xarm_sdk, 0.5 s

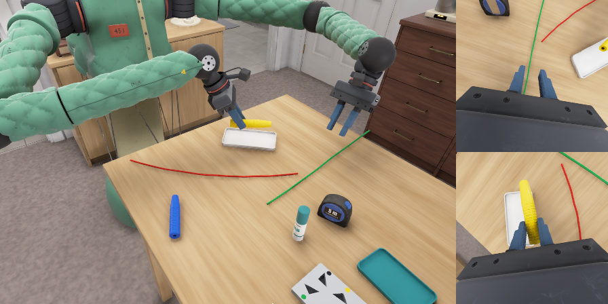R 696 130 103, 27 42 -87, 84 -55 0, 24. L 882 323 117, 8 -50 -86, -99 -17 0, 29. Camera 1307 -291 589, -66 41 -63, 52 85 0
right.set_servo_cartesian([696.0, 130.3, 102.8, -179.9, -29.9, 56.6])
right.set_gripper_position(182)
left.set_servo_cartesian([882.0, 322.5, 116.7, 179.8, -30.2, -80.0])
left.set_gripper_position(221)

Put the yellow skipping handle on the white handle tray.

right.set_servo_cartesian([652.3, 163.9, 103.1, -179.9, -29.8, 49.1])
right.set_gripper_position(1)
left.set_servo_cartesian([882.0, 322.0, 116.5, 179.8, -30.2, -80.0])
